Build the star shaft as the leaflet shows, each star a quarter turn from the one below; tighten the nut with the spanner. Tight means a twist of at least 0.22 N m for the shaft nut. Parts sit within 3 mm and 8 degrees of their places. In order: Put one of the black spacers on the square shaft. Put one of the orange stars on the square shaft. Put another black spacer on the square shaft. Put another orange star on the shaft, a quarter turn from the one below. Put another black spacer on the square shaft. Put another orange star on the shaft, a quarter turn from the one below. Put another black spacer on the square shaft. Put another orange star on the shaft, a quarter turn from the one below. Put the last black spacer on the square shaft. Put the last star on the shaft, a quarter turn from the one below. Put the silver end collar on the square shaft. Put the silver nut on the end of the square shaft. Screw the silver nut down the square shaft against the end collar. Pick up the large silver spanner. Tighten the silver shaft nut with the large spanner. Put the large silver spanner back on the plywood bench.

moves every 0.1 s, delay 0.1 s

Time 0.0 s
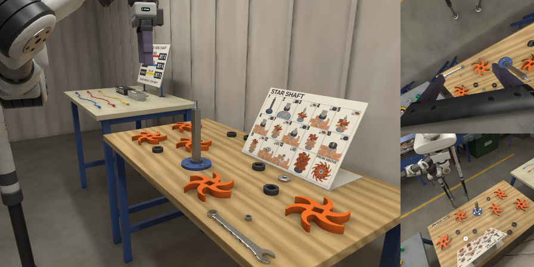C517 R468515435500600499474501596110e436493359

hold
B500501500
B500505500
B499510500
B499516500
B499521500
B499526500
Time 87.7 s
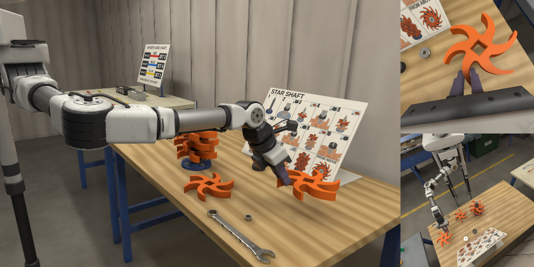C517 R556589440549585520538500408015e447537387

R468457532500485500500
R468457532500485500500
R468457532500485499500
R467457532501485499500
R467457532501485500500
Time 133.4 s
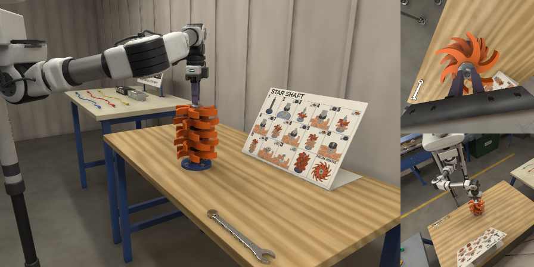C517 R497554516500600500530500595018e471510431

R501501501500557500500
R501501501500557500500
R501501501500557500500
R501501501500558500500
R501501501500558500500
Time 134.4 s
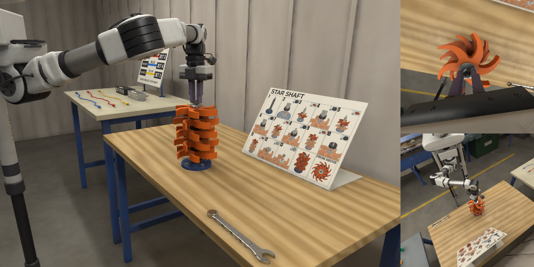C517 R497554516500600500579500438018e468499431

R501501501500557500500e499497500
R501501501500557500500
R501501501501557500500e499497500
R501501501501558500500e501503499
R501501501500558500500
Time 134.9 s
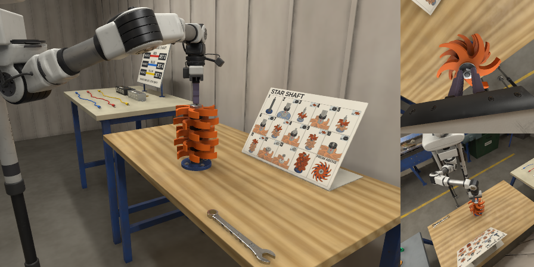C517 R498554516500600500494500400018e467496431

R501500501501558500500e499498500
R501501501501557500500e501503499
R501500501500557500500e501504499
R501500501501554500500
R501500501501536500500
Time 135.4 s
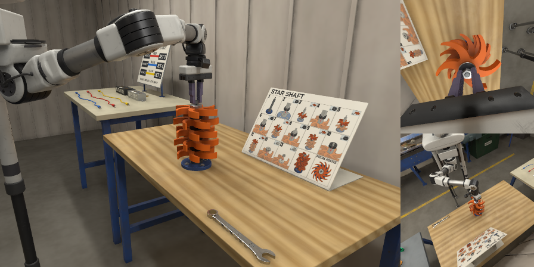C517 R497554516500600500414500449018e467497431

R501500501500516500500
hold
hold
R501500501501500500515
R501500501501500500513
hold
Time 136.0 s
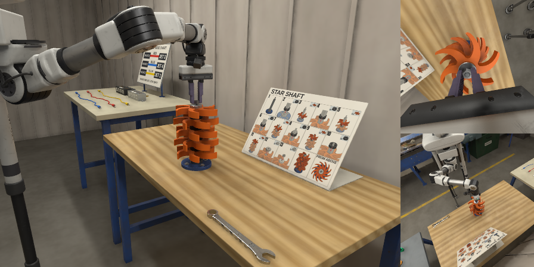C517 R497554516500600500405500469018e466495431

hold
hold
hold
R500500500500497500500
R500500500500478500500
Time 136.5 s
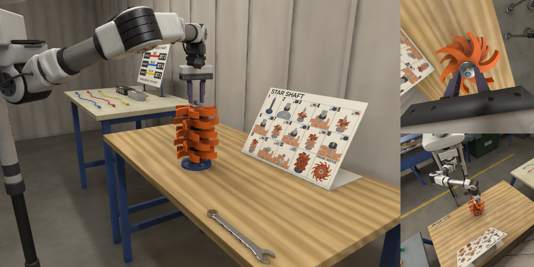C517 R498554516500600500405500469031e466495431

R500500500500457500500
R500500500500444500500
R500500500500442499500
R500500500500442499500
R500500500500442499500
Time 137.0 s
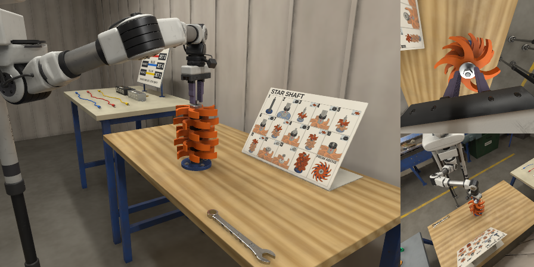C517 R498554516500600500446500416031e468500430

R500500499500441500500
R500500500500441500500
R500500500500442499500
R500500500500442499500e504515501
R500500500500442500500
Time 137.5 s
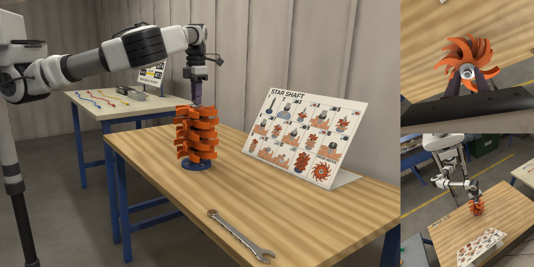C517 R498554516500600500542500409031e469505430

R500501500500441500500
R500500500500441499500
R500500500500442499500
R500500500500442500500
R500500500500442500500
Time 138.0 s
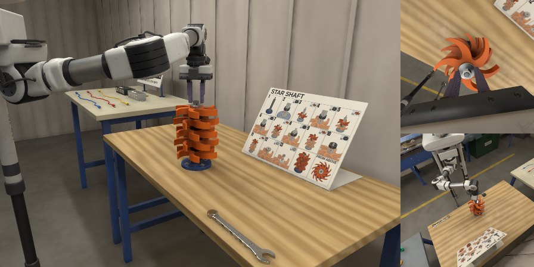C517 R498554516500600500600500497031e471511431

R500500500500441500500e499495500
R500499500500441499500
R500499500500442499500
R500500500500442500500
R500501500500442500500
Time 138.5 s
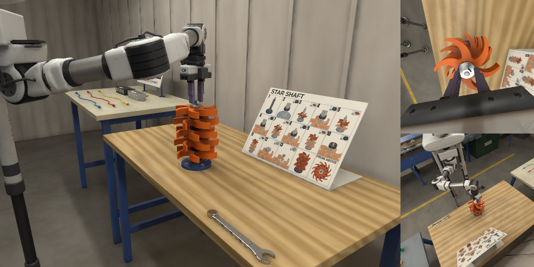C517 R498554516501600500564500577031e471511431

R500500500500441500500e499494500
R500499500500441500500e498490499
R500499500500442499500
R500501500500442500500
R500500500500445500500
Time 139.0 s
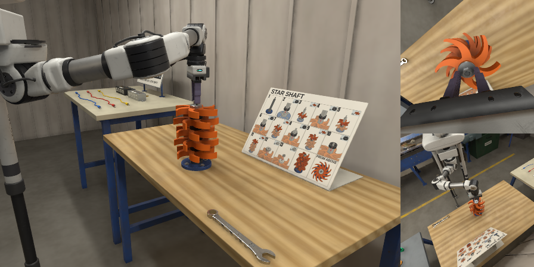C517 R498554516500600500469500595031e471510431

R500500500500464500500
R500500500500485499500
R500500500
R500500500500500500500
hold
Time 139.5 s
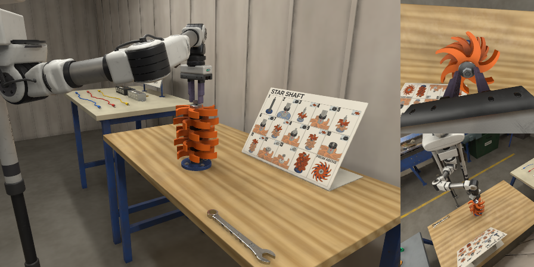C517 R498554516500600500426500567031e471512431

R500500500500500500469
hold
hold
hold
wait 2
R500500500500512500500
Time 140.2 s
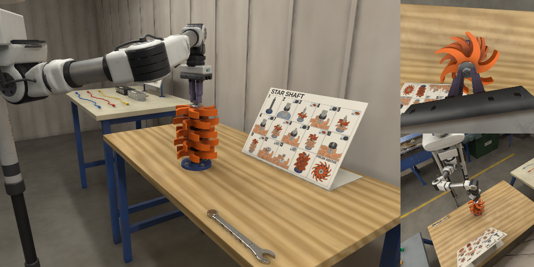C517 R498554516500600500426500567018e471512431

R500500500500534500500
R500500500500551501500
R500500500500557501500
R500500500500558501500
R500500500500558500500
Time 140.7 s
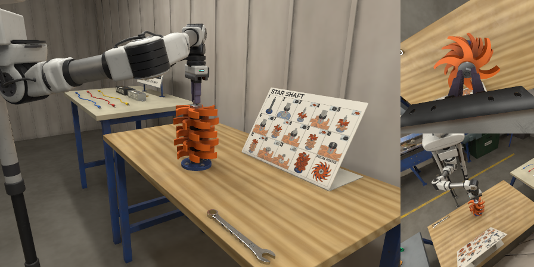C517 R498554516500600500475500597018e471510431

R500500500500559500500
R500500501500559501500
R500500501500559501500
R500500501500558500500
R500500501500558500500
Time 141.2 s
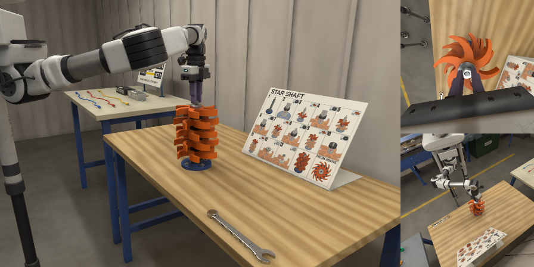C517 R498554516500600499569501572018e470505430

R500500501500558500500
R501500501500558500500
R501500502501558500500
R501500502500559500500
R501500502500559500500
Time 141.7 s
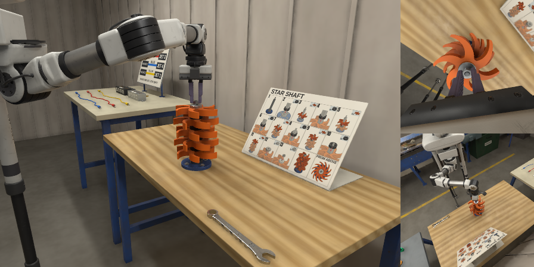C517 R497554516500600499598500481018e468499430

R501500502501559500500e499497500
R501500502501558500500e501503499
R501499502501558500500
R501500502500558500500e500501500
R502500501500559500500e501503500
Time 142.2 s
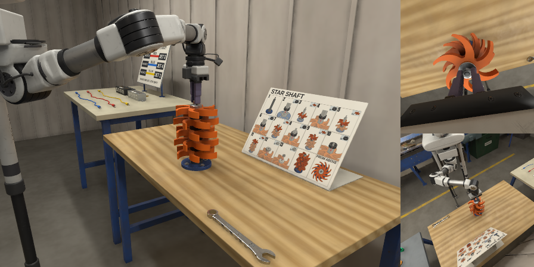C517 R497554516500600500537500407018e467496431

R502499501501559500500
R502500501500559500500e500500500
R502500501500558500500e501503500
R501499501500558500500
R501500501500559500500e500499500
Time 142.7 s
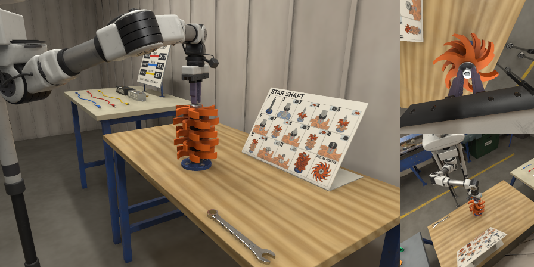C517 R497554516500600500441499419018e467497431

R501500501500547500500e501504499
R501499500500525500500
hold
hold
hold
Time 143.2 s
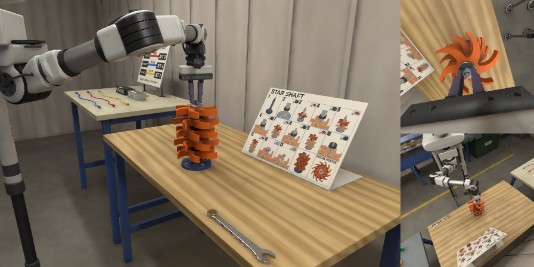C517 R497554516500600500405500470018e467497431

R501499500500500500514
R501499500500500500513
hold
hold
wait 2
R500501500500488500500
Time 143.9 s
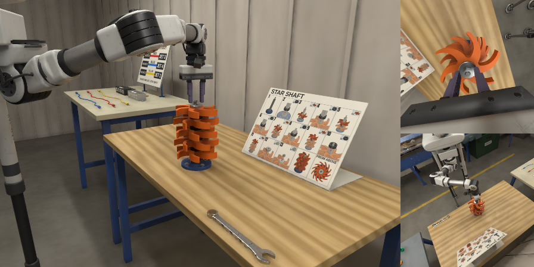C517 R498554516500600500405500470031e467497431

R500501500500466500500
R500500500500449500500
R500500500500442500500
R500500500501442499500
R500500500500442499500
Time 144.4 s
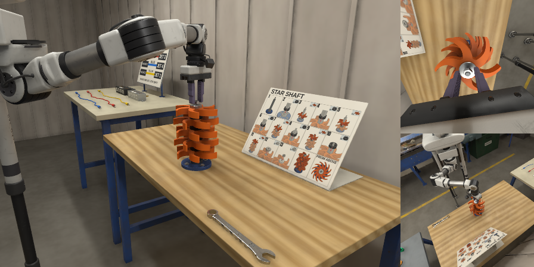C517 R498554516499600500438500422031e468501431

R500500500500442500500e504514500
R500500500500441500500
R500501500500441500500
R500500499500442499500
R500500500500442499500
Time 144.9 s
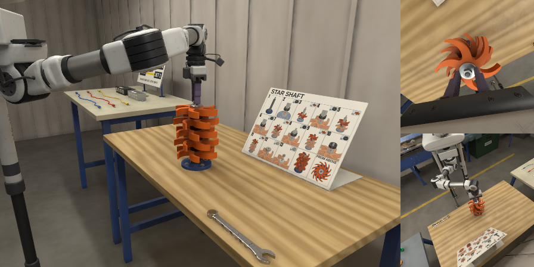C517 R498554516500600500533500406031e470507431

R500500500500442500500
R500501500500441500500
R500500500500441500500
R500500500500441499500
R500500500500442499500e499497499
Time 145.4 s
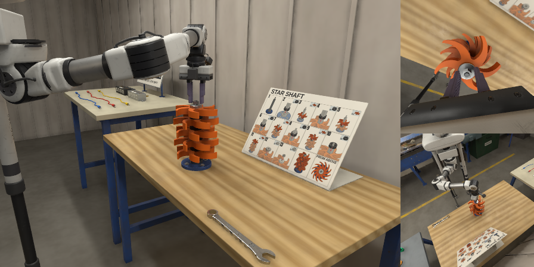C517 R498554516500600500597500477031e471511431

R500500500500442500500
R500499500500442500500
R500500501500442500500
R500501500500441500500
R500500500500441500500e499495499
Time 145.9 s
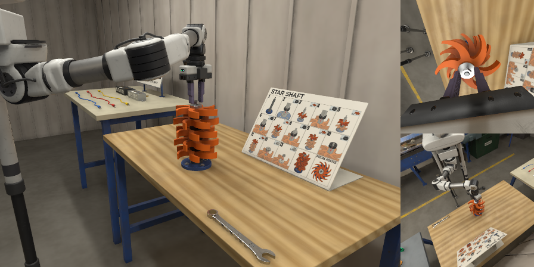C517 R498554516500600500564500577031e471512431

R500499500500442500500e498491498
R500499500500442499500
R500501500500442500500
R500501500500441500500
R500500500500441500500
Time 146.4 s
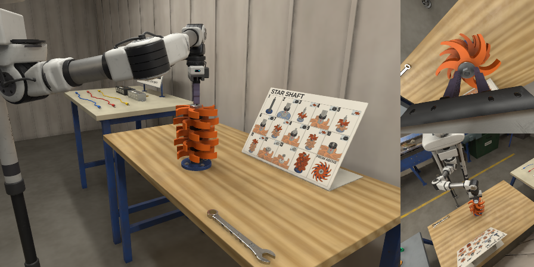C517 R498554516500600500479500598031e471511431

R500500500500453499500
R500500500500475500500
hold
hold
hold
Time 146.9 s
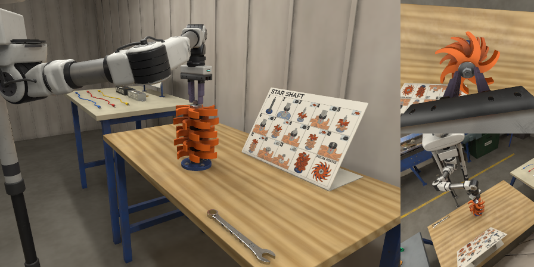C517 R498554516500600500426500567031e471514431

hold
R500500500500500500469
hold
hold
hold
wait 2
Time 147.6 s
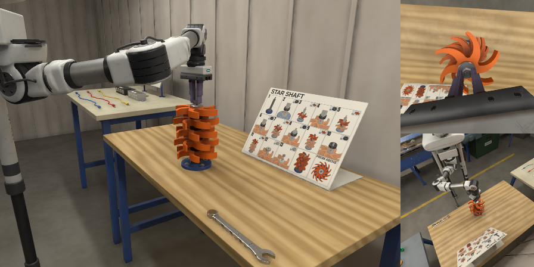C517 R497554516500600500426500567018e471514431

R501500500500504500500
R501500500500523500500
R501500500500543500500
R500500500500556500500
R500500500500559500500
R500500500500559500500
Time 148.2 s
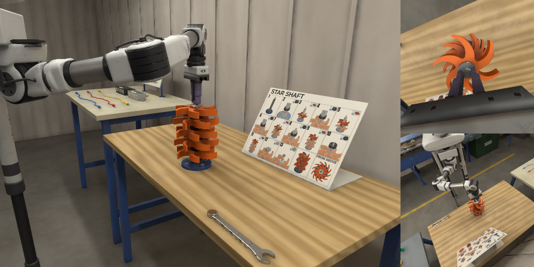C517 R498554516500600500465500594018e471512431

R500500500500558500500
R500500500500558501500
R500500501500558501500
R500500501500559500500
R500500501500559500500
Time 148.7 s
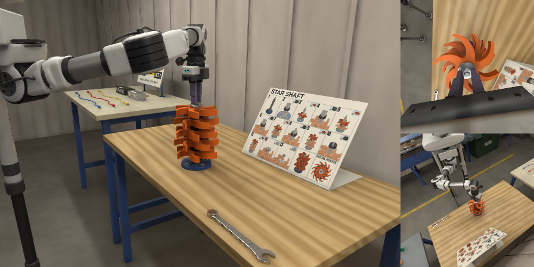C517 R498555516500600500561500579018e470507430

R501500501500558500500
R501500501500558500500
R501500501500559500500
R501500502500559500500
R501500502501558500500
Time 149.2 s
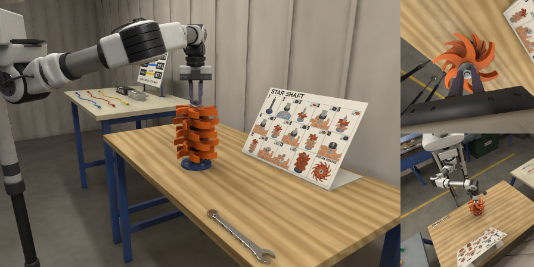C517 R497555516500600499600500491018e469502430

R501500502501558500500
R501500502501559500500
R501500502500559500500e499497501
R501500502501558500500e501503500
R502500502501558500500
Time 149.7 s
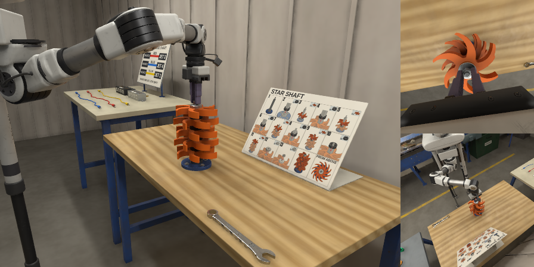C517 R497555516500600499536499407018e467497431

R502500501501559500500e501503500
R502500501501559500500e501504499
R502500501501558500500
R501500501500558500500e500500500
R501500501500559500500e501502500
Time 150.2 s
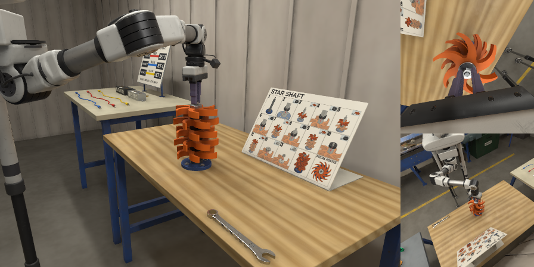C517 R497555516500600500449500414018e467497431

R501500501501555500500
R501500501500536500500
R501500500500515500500
hold
hold
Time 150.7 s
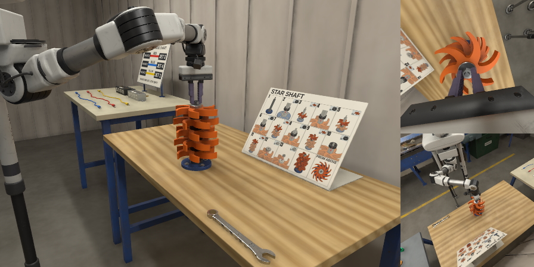C517 R497555516500600500405500469018e467495431

R501499500501500500515
R501499501501500500513
hold
hold
R501500500
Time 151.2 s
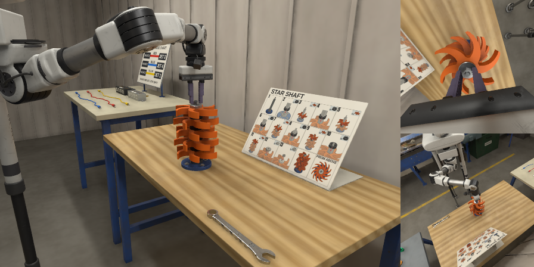C517 R498555516500600500405500470030e467496431

hold
R500500499500496500500
R500500500500478500500
R500500500500457500500
R500500500500444500500
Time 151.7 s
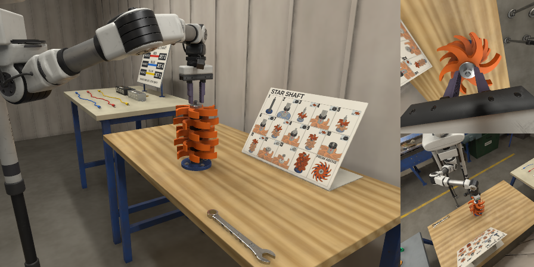C517 R498555516500600501417500444031e467498430

R500500500500442499500
R500500500500442499500
R500500500500441499500
R500501500500441499500e504515500
R500501500500442499500
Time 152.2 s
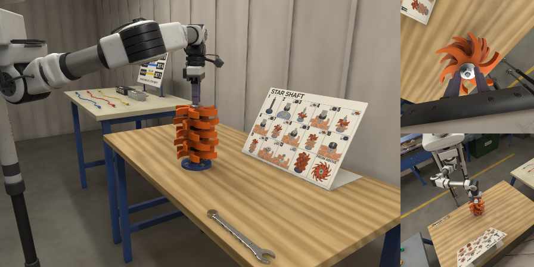C517 R498555516500600500493500400031e469502430

R500501500500442500500
R500499500500442500500
R500500500500441499500
R500500500500441499500
R500500500500442499500
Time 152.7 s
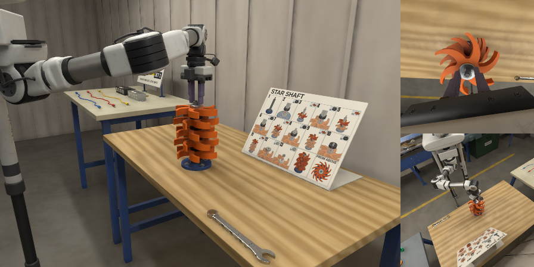C517 R498555516500600500581500441031e470508430

R500500499500442500500
R500500500500442500500
R500500500500441500500
R500500500500441499500e500498501
R500500500500442499500
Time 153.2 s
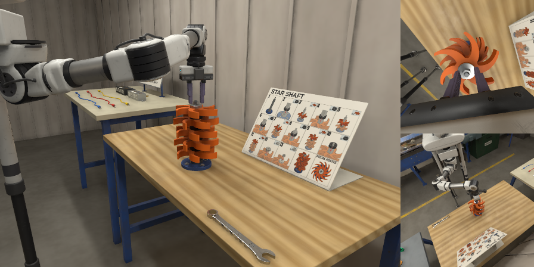C517 R498555516500600500589500546031e471512431

R500500500500442499500
R500501500500441500500
R500501500500441500500
R500500500500442500500e500500500
R499499500500442499500e498489499
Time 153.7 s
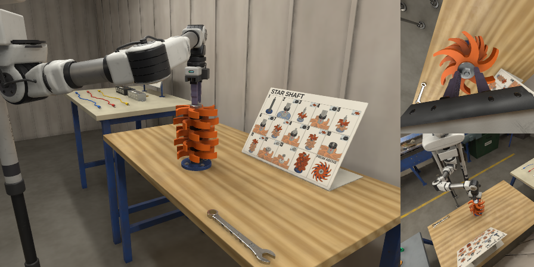C517 R498555516500600500519500598031e471513431

R500499500500442499500
R500500500500441500500
R500501500500445500500
R500501500500464500500
R500499500500485500500
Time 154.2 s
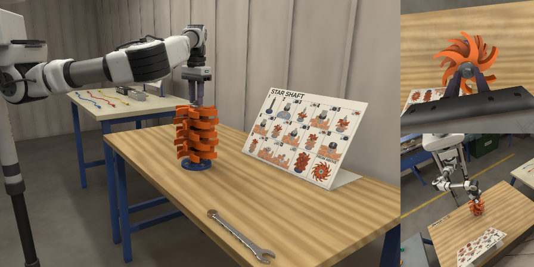C517 R498555516500600500430500571031e471512431

hold
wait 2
R500500500500500499469
hold
R500500500500500500500
hold
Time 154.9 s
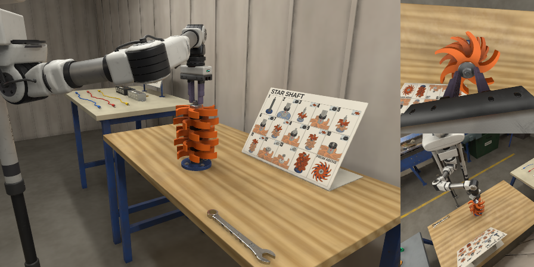C517 R498555516501600500426500567031e471513431

hold
hold
R500500500500512500500
R500500500500534500500
R500501500500551500500
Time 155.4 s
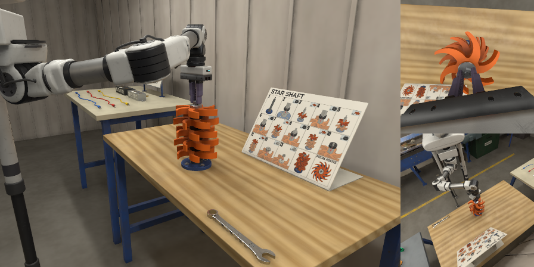C517 R498555516500600500429500570018e471513431

R500501500500557501500
R500500500500558501500
R500500500500559501500
R500500500500559501500
R500500501500558500500
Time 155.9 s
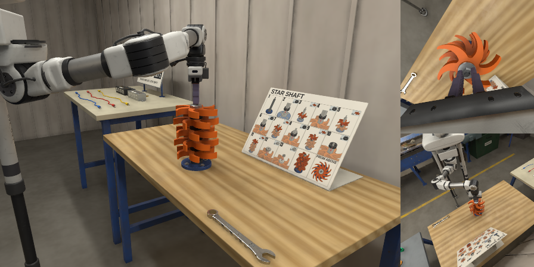C517 R498555516500600500515500599018e470509430

R500500501500558500500
R500500501500558500500
R500500501500559500500
R501500501500559500500
R501500501501558501500
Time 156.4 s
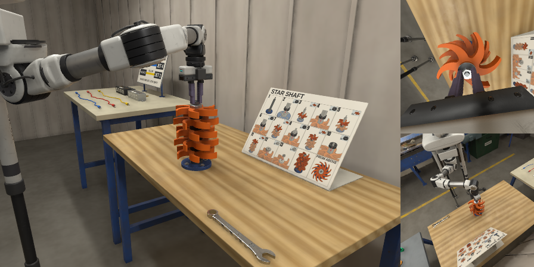C517 R497555516500600499592500540018e469503430

R501500502501558501500
R501500502500558500500
R501500502500559500500
R501500502500559500500e499496501
R501500502500559500500e500501500
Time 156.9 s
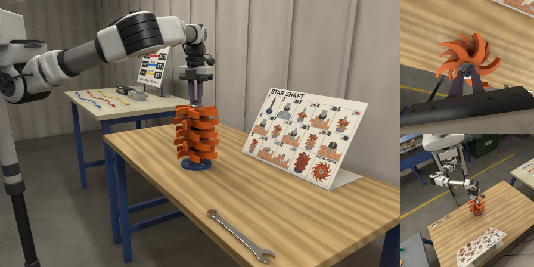C517 R497555516500600499577500436018e467497431

R501500502500558500500
R501500502500558500500e500500500
R502500501500558500500e501502500
R502500501500559500500
R502500501500559500500e500500500
